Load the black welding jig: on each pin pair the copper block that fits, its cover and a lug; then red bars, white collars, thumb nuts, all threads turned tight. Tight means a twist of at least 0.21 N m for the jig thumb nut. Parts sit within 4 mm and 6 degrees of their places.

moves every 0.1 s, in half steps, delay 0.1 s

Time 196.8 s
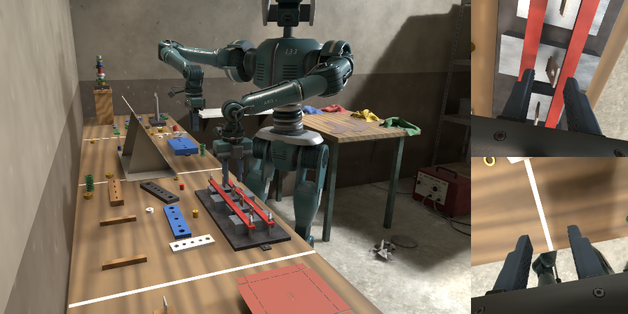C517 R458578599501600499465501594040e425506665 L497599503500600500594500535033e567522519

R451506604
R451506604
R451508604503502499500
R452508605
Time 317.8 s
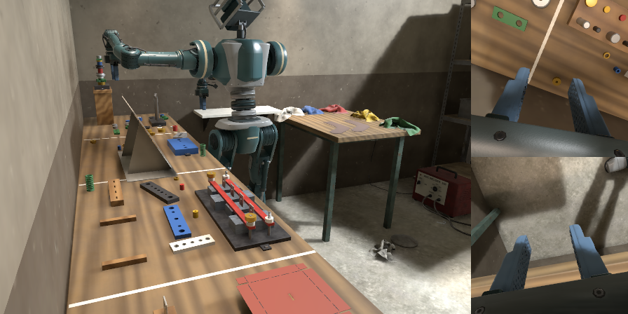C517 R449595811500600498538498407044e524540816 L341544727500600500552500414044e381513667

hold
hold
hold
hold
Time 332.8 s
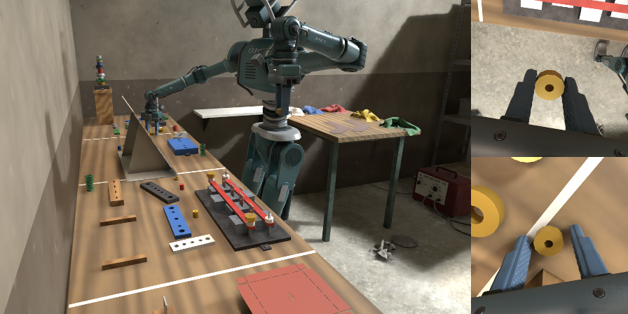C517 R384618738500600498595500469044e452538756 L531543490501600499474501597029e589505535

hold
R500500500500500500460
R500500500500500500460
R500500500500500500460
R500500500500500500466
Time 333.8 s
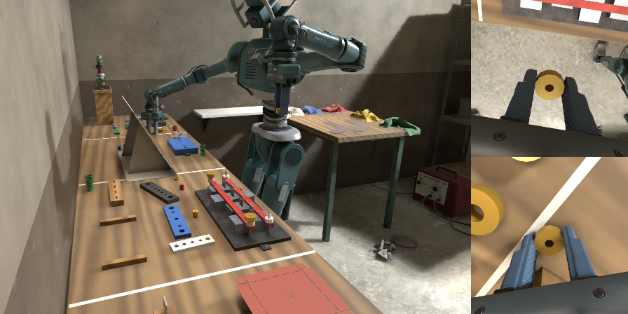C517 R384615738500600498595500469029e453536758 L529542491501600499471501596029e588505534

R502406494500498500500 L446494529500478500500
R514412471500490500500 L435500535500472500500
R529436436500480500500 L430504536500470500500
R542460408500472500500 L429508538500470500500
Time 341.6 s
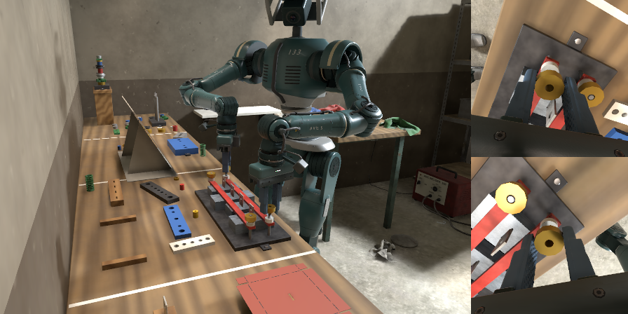C517 R492599537501600500515500599029e456543603 L522602457501600501417501445029e587545493

R500512500 L500514500
R502512501 L500512500
hold
R500502500 L500502500
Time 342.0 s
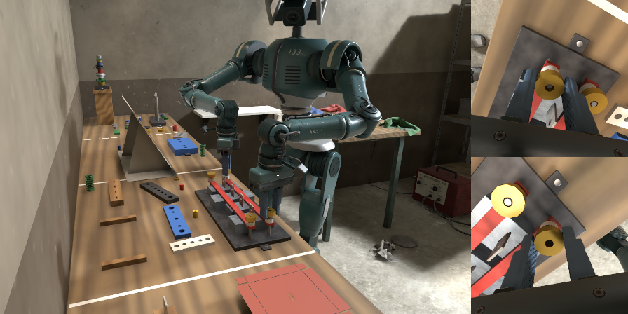C517 R492602537501600500515500599029e457544603 L522604457501600501417501445029e587547494

hold
hold
R500502500500508500500 L500502500500508500500
R500502500500516500500 L500502500499522502500
R500502500500518500500 L500502500499558502500
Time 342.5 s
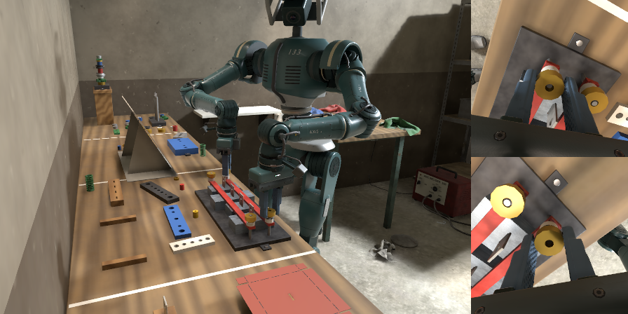C517 R492602537501600500518500598029e457544603 L522604457501600501415501448028e587547494

R500502500500516500500 L500502500500592500500
R500502500500516500500 L500502500500612500500e506484494
R500502500500516500500 L500502500499616502500
R500502500500516500500 L500502500500616500500
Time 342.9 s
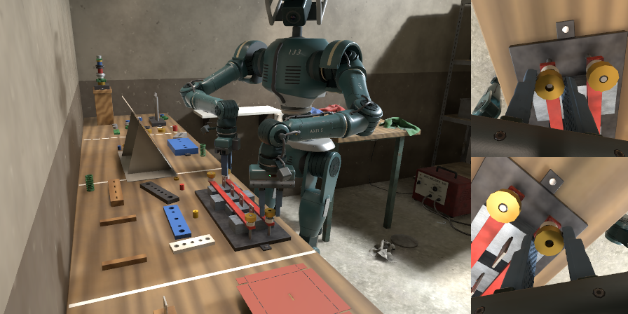C517 R492602537501600500529500596029e457545603 L522604457500600500401500511028e588545493

R500502500500514500500 L502502501500616500500
R500502500500514500500 L502502501500616500500
R500502500500516500500 L502502501500616500500
R499502502500516500500 L502502501500614500500
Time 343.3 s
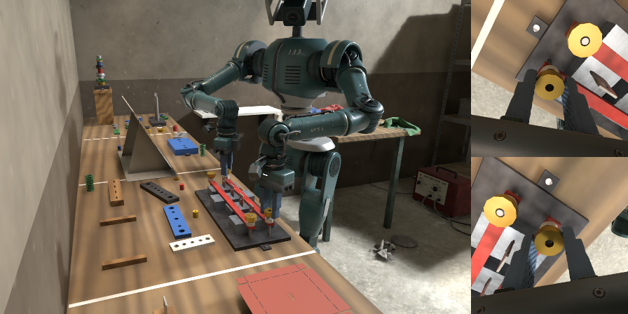C517 R492602537501600500541500591029e458546603 L522604457500600500449500586028e588543492

R499502502500516500500 L502502501500616500500e503488495
R499502502500514500500 L502504501500616500500
R500502500500514500500 L502504501499616502500
R500502500500516500500 L503504499499616502500
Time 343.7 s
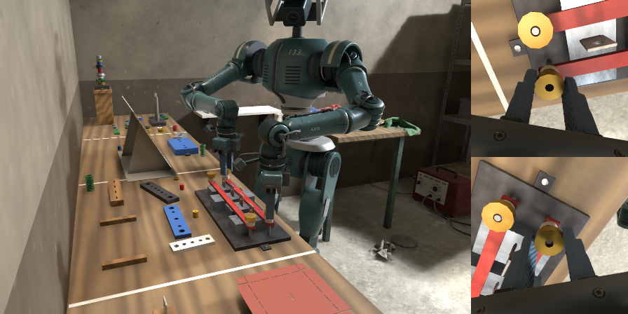C517 R492602537501600500550500587029e458546603 L522605457500600501529499596028e588541491

R501502503500516500500 L503504499498616499500
R501502503500516500500 L503504499498616499500e499488497
R501502503500514500500 L503504499499616502500
R501502503500514500500 L503504499499616502500
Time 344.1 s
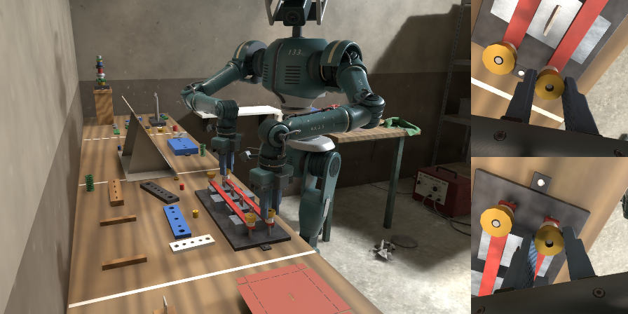C517 R492602536501600500559500581029e458547603 L522605457500600501590500543028e588539491

R501502503500516500500 L503504499497616501500
R501502503500516500500 L501504498497616501500
R501502503500516500500 L500504500500616500500
R501502503502514501500 L500504500500616500500
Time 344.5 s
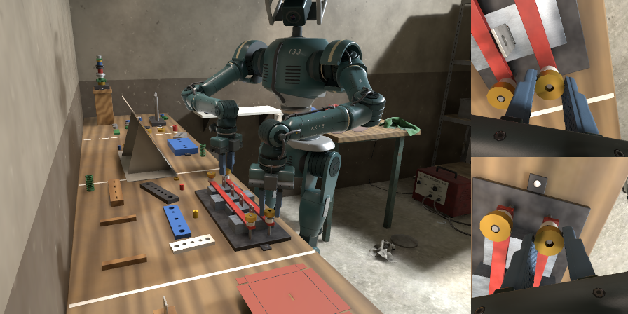C517 R492602536501600500567500574029e458547603 L522605457500600500596500472028e588538490

R501502503502514501500 L500504500500608500500e499490497
L500504500499570502500
R501502503500504500500
L500504500500504500500
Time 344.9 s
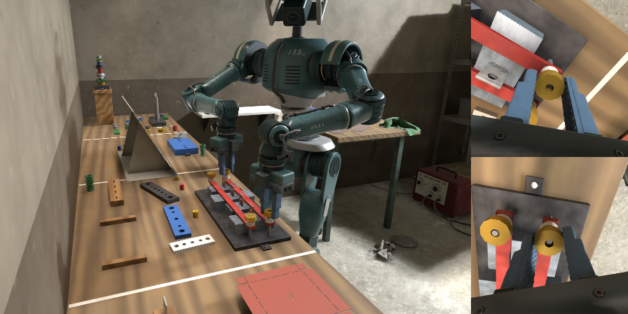C517 R492602536500600500572500569029e458548603 L522605457500600501562501422028e588536490

hold
hold
R501502503500492500510 L500504500500492500510
R501502503500478500508 L500504500500478500508
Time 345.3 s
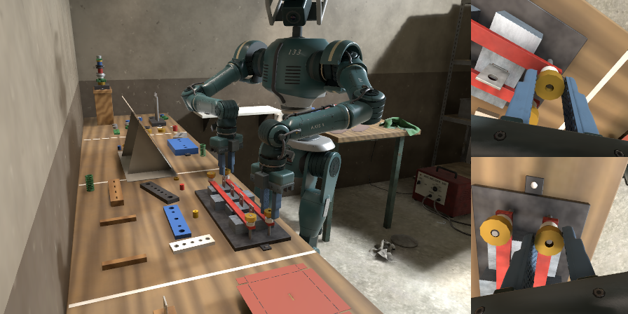C517 R492602536501600500571500570029e458548604 L522605457500600501563501423031e588537490

R501502503502442501500 L500502500500448500500
R499502502502406501500 L500498500500420500500
R499500502500386500500 L500498500501404498500
R499500502500384500500 L500498500501402498500
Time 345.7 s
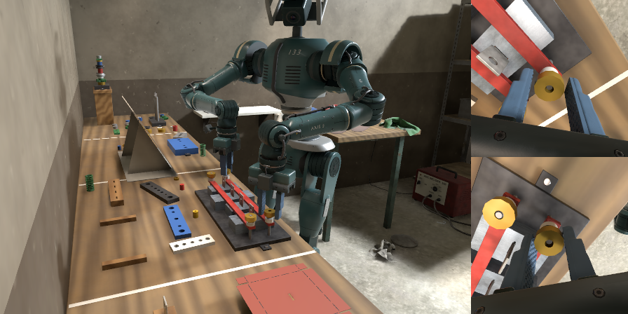C517 R492602537501600500522500598037e457545603 L522605457500600501593500462036e588538490

R498498499500384500500 L498498499500402500500
R500498500500384500500 L500498500500402500500e500502500
R500498500500384500500 L501498498500402500500
R500500500500384500500 L501498498500402500500
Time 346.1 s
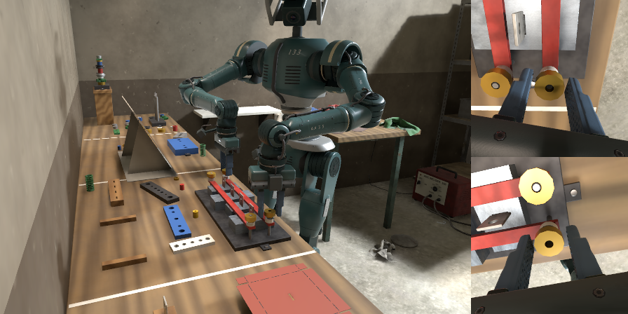C517 R492602537501600500443500582037e456540602 L522604457500600500595500531036e588539491

R498500499500384500500 L500500500501402498500
R501500498500384500500 L500500500503402499500
R500500500500384500500 L498500499500400500500e499504502
R500500500500384500500 L500500500500400500500
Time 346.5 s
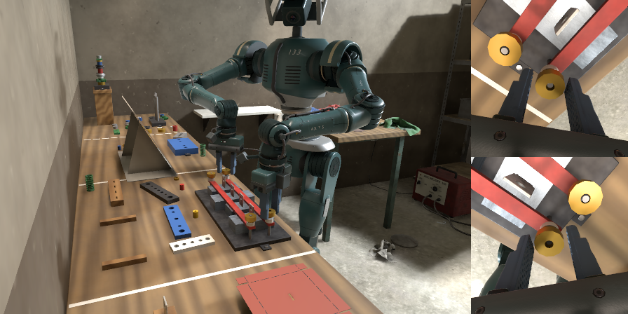C517 R492602537501600500401501514037e455537601 L522604457500600501552500585036e588540491

R500500500500384500500 L499500502500402500500
R500500500500384500500 L499500502501402498500
R500500500500384500500 L500500500501402498500e497502501
R500500500500384500500 L501500498500402500500
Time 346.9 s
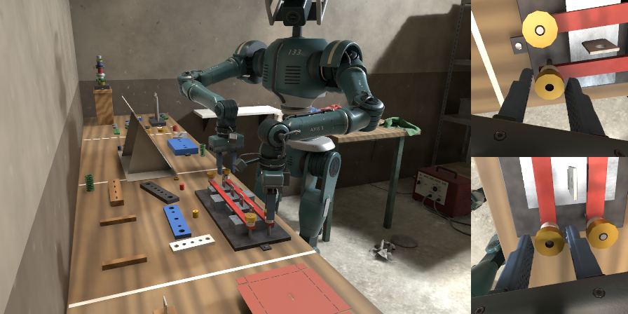C517 R492602537501600500417501445037e455534600 L522604457501600500493500600036e588541492

R500498500500384500500 L501500498500402500500
R500498500502384501500 L500500500502402501500
R500500500502384501500 L499500502502400501500
R498502499500386500500 L500500500501400498500
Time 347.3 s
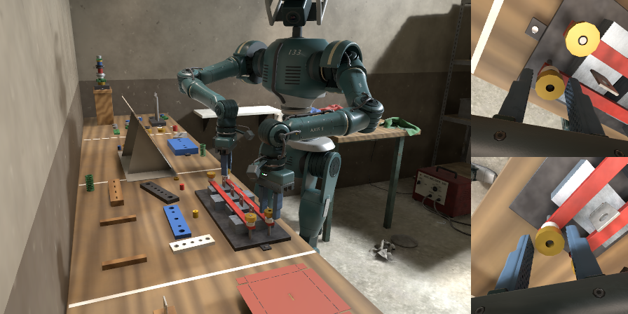C517 R492602537500600501495501400037e454531599 L522604457500600501424499565036e588543492

R500500500500386500500 L500500500501402498500
R500500500500384500500 L500500500500402500500e499504502
R500500500500384500500 L500500500500402500500
R500500500500384500500 L500500500500402500500
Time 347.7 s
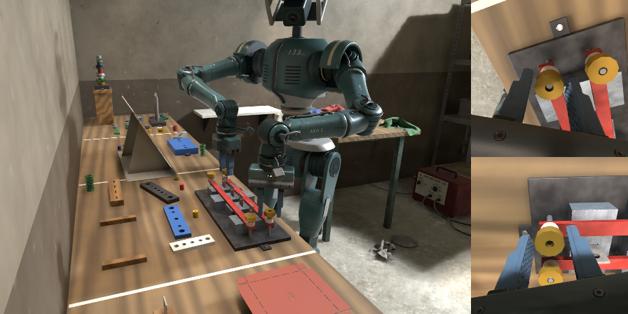C517 R492602537500600500562500422037e454529599 L522604457500600500400500509036e588544493

R500500500502384501500 L500502500500402500500
R500500500502392501500 L500500500500408500500
R500500500500430500500 L500500500502440501500
R500500500500472500500
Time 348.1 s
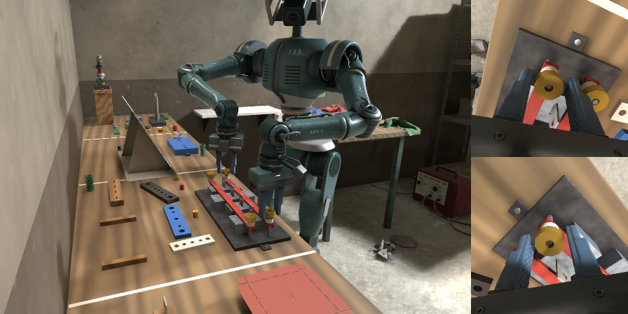C517 R492602537500600500600500491037e454527598 L522605457500600501417500443036e587547494

hold
hold
R501500498500508500463 L500500500498508499464
R500500500500522500500 L500500500498520499500
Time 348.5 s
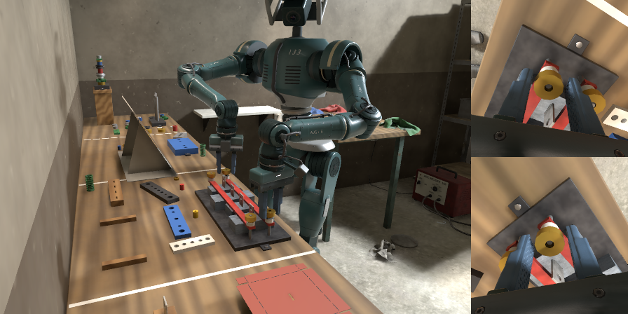C517 R492602537500600500600500491035e454527598 L522605457500600501417500444033e587547494

R500500500500558500500 L500500500500550500500
R500500500498592499500 L498500499500580500500e502486494
R500500500498610499500 L500500500500596500500
R500500500500614500500 L500500500499598502500
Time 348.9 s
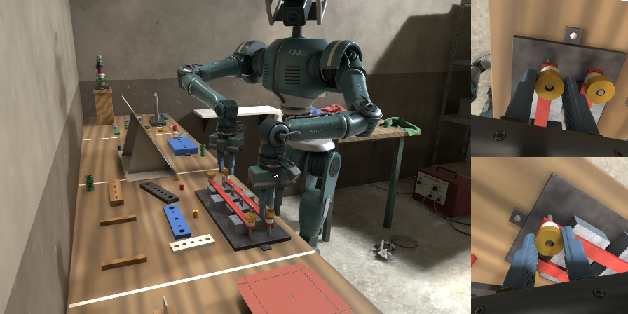C517 R492602537500600500585500448027e454528598 L522605457500600501402501481029e587546493

R500500500500614500500 L500500500499598502500
R500500500498614499500 L500500500499598502500
R500500500498616499500 L500500500500598500500
R500500500498616499500 L500500500500598500500
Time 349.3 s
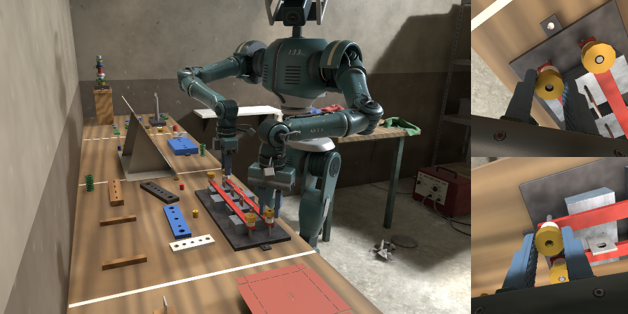C517 R492602537500600501510501401027e454530599 L522605457500600501417500556029e588544492

R500500500498614499500 L500500500499598502500e503488495
R500500500498614499500 L500500500499600502500
R500500500497614501500 L501500498499600502500
R500500500497616501500 L501500498500598500500
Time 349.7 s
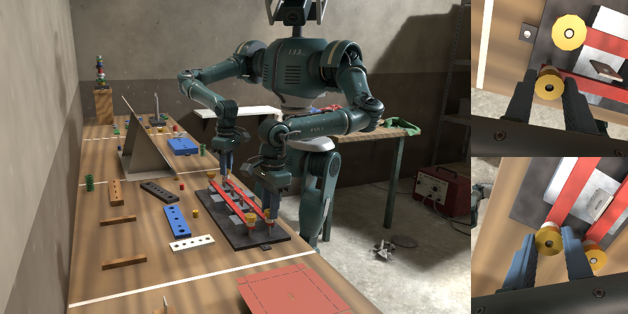C517 R492602537501600501434501424027e455533600 L522605457500600501474499597029e588542492

R500500500497616501500 L501500498500598500500
R500500500499614502500 L501500498499598502500
R500500500500614500500 L501502498499598502500e503486495
R500500500499614502500 L501502498499598502500
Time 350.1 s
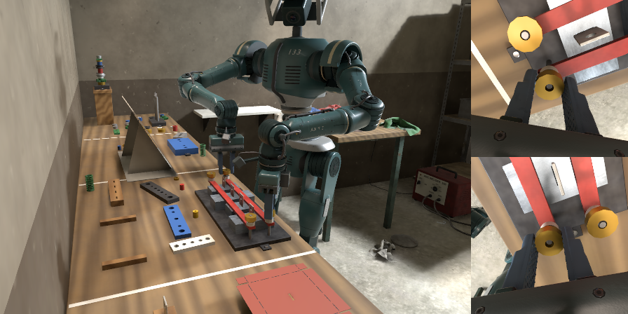C517 R492602537501600501401501486027e455536601 L522605457500600501534499594029e588541491

R500500500499614502500 L501502498497598501500
R500500500500614500500 L501502498497598501500
R500500500500616500500 L501502498497600501500
R500502500499616502500 L501502498499600502500
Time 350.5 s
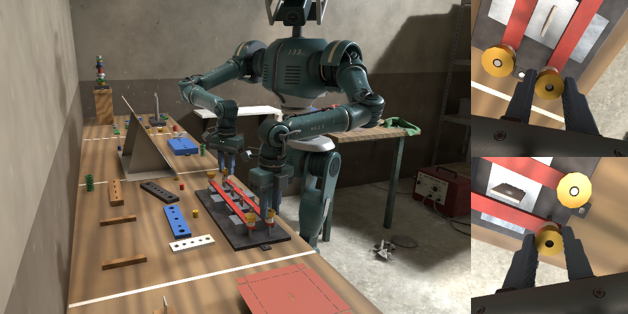C517 R492602537501600500429500571027e456540602 L522605457500600501591499541029e588539491

R500502500500614500500e502512504 L501502498499598502500
R500502500500614500500 L501502498499598502500
R500502500500614500500 L501502498499598502500
R499502502500614500500 L501502498499598502500
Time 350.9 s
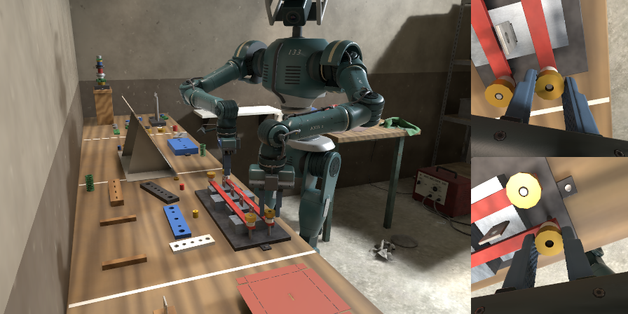C517 R492602537501600500503500600027e457543603 L522605457501600501596500473029e588538490

R499502502500614500500 L501502498499598502500e502490497
R499502502500608500500 L501502498499592502500
R499502502500570500500 L501502498499560502500
R499502502500528500500
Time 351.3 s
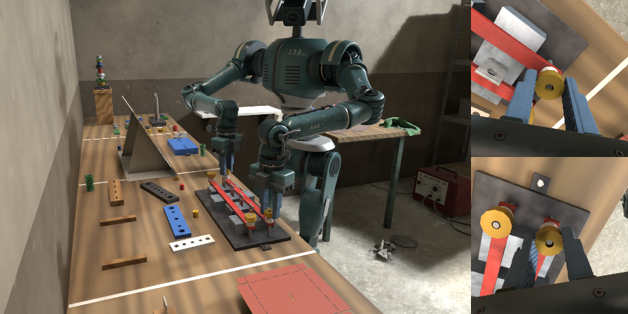C517 R492602537501600500564499577027e458547603 L522605457501600501566500425029e588537490

hold
L500502500500500500500
R499502502500498500510 L500502500500500500510
R499502502500492500500 L500502500502492501508
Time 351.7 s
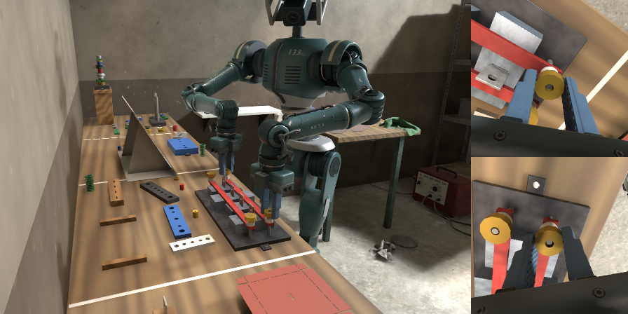C517 R492602537501600500568499573027e458547603 L522605457501600501562500422029e588537490

R499502502500478500500 L498502499502480501500
R499502502500442500500 L498500499500450500500
R499502502500406500500 L499498502500420500500
R500500500500386500500 L499498502500404500500
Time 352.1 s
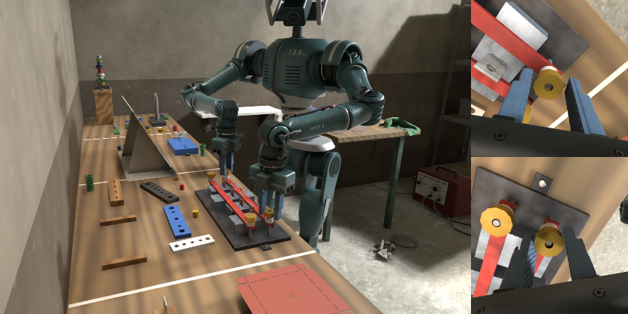C517 R492602537501600500536499593037e457545603 L522605457500600501585501447037e588538490

R501498498500384500500 L500500500501402498500
R501498498500384500500 L500500500501402498500e497500501
R501500498500384500500 L500500500501402498500
R501500498500384500500 L500500500500402500500
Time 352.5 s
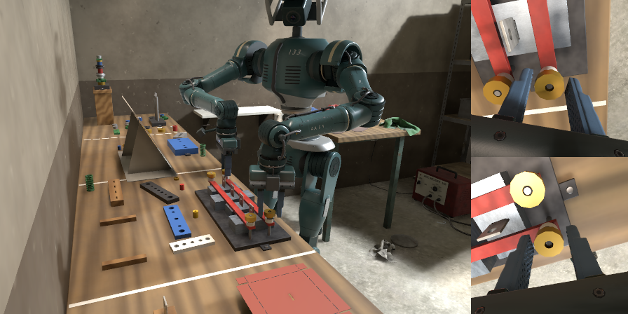C517 R492602537500600501465500594037e456542602 L522605457500600501600500506037e588538490

R500500500500384500500 L500500500500402500500
R500500500500384500500 L500500500501402498500
R500500500500384500500 L500500500501402498500
R500500500500384500500 L500500500500402500500
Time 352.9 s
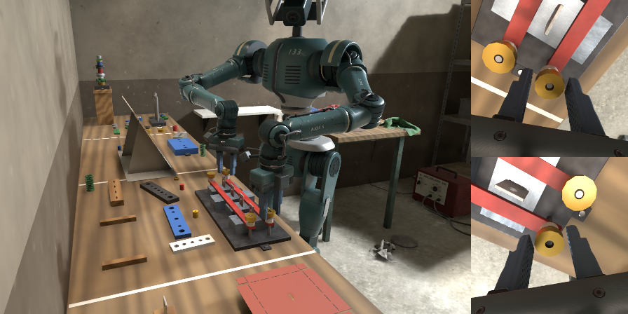C517 R492602537500600501407500537037e455538601 L522605457500600501573499569037e588539491

R500498500500384500500 L500500500500402500500e500502500
R500500500500384500500 L500500500501402498500
R498500499500384500500 L498500499501400498500
R500500500502384501500 L500500500500400500500
